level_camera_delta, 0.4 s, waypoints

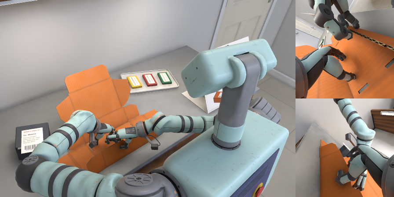R -49 809 671, -50 86 -9, -85 -51 -15, 31, tips 12 10 91, 13 70 91, 6 37 62. L -97 854 741, -10 99 12, -77 0 -63, 56, tips 13 -5 105, 16 -74 105, 3 -75 105. Base. Camera 1669, 7 63 77, 99 -10 0

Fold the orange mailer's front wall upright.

R489506512500493499499t498500499i500500500m500500500 L498510499498500502501t500500500i501499501m500500500 B500500500
